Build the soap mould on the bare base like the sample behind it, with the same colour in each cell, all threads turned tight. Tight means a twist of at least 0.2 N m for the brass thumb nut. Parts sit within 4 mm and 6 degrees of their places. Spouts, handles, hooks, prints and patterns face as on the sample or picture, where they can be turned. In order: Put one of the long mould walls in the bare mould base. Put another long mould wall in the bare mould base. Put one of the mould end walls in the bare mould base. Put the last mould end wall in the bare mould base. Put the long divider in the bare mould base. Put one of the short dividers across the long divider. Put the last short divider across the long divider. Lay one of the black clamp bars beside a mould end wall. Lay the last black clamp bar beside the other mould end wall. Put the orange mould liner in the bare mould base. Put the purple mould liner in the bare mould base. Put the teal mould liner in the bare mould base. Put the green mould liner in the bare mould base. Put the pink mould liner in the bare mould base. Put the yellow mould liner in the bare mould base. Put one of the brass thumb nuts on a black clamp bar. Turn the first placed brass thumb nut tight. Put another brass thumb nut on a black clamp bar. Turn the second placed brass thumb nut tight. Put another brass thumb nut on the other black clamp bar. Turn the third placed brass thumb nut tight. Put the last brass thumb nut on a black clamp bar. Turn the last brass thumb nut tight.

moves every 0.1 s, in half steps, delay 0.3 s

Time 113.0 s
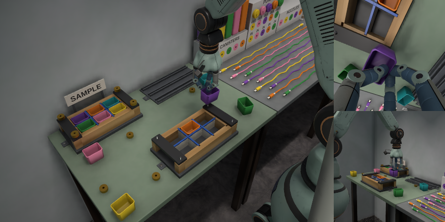C542 R527644442500600501442499582000t500491647i506504646m494505646e563519392

R427500419499494502500
R438502430499494502500
R453506448499496502500
R468518466499496502500
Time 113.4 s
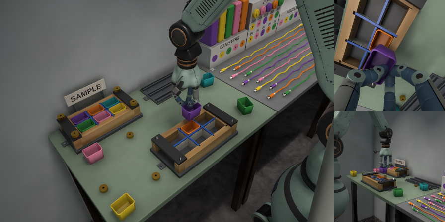C542 R510644422501600501438500579000t500491647i506504646m494504646e557519385

R483528480
R494530492
R497524497
R500512500
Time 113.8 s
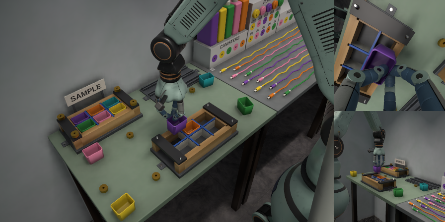C542 R499646410501600501435500576000t500491647i506504646m494504646e552520382

hold
hold
hold
R499508502495502496500
